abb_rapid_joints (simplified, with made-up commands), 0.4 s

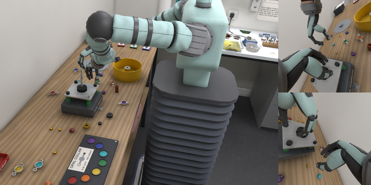R joints 47 27 -44 93 61 -82 46, 514 -37 158, 0 0 -100, 82 57 0, 25, tips 13 21 104, 20 57 105, 5 58 105. L joints 97 44 -118 112 42 -40 104, 449 66 156, 0 0 -100, -83 56 0, 26, tips 13 -20 104, 20 -59 105, 5 -59 106. Torso joints 344. Base. Camera 99 1081 822, 10 -82 -57, -98 -17 7
T_ROB_R: MoveAbsJ [46.6,26.6,-43.9,93.3,60.7,-82.0,45.9], v10, fine, tool0;
T_ROB_R: g_MoveTo 24.5;
T_ROB_R: Set_thumb [13.1,20.7,104.5];
T_ROB_R: Set_index [19.9,57.5,105.1];
T_ROB_R: Set_middle [5.0,58.1,104.9];
T_ROB_L: MoveAbsJ [97.2,44.4,-118.0,111.7,41.5,-39.9,103.5], v10, fine, tool0;
T_ROB_L: g_MoveTo 26.4;
T_ROB_L: Set_thumb [12.9,-20.0,104.3];
T_ROB_L: Set_index [19.7,-59.4,105.0];
T_ROB_L: Set_middle [5.0,-58.7,105.5];
Set_torso [343.6];
Set_base [0.0,0.0,0.0];

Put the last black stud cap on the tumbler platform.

T_ROB_R: MoveAbsJ [46.8,26.6,-43.9,93.3,60.9,-82.2,46.0], v10, fine, tool0;
T_ROB_R: g_MoveTo 24.9;
T_ROB_R: Set_thumb [13.0,20.5,105.1];
T_ROB_R: Set_index [19.9,57.3,105.1];
T_ROB_R: Set_middle [5.0,58.1,104.8];
T_ROB_L: MoveAbsJ [89.5,58.2,-119.2,122.4,30.2,-44.4,106.6], v300, fine, tool0;
T_ROB_L: g_MoveTo 26.5;
T_ROB_L: Set_thumb [13.0,-20.0,104.4];
T_ROB_L: Set_index [19.7,-59.5,104.9];
T_ROB_L: Set_middle [4.9,-58.8,105.5];
Set_torso [342.2];
Set_base [0.2,0.0,0.0];
